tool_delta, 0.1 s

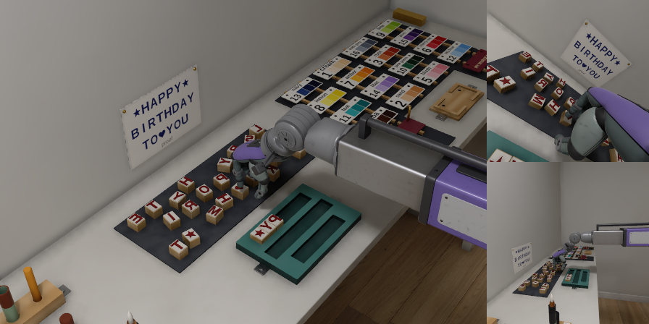R -4 879 981, 0 100 -1, -71 0 70, 18, tips 15 22 122, 15 73 123, 6 36 86, -9 31 78, -18 32 70. Base. Camera 1743, -1 64 77, 100 2 0

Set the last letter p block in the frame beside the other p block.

R494559502500500507499t500500500i500500500m500500500r500500499l500500500
